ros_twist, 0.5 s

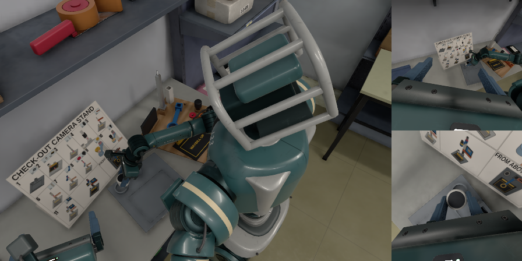R 455 185 98, 26 39 -89, 84 -55 0, 43. L 209 432 538, 80 -33 -50, -45 -88 -14, 110. Base. Camera -97 400 1039, 39 -49 -78, -79 -62 -1

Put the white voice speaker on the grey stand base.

right_twist: {linear: {x: 0.014, y: 0.027, z: -0.029}, angular: {x: 0.00, y: -0.01, z: -0.07}}
right_gripper: {position: 0.038}
left_twist: {linear: {x: 0.000, y: 0.000, z: 0.000}, angular: {x: 0.00, y: 0.00, z: 0.00}}
left_gripper: {position: 0.110}
cmd_vel: {linear: {x: 0.000, y: 0.000}, angular: {z: 0.000}}
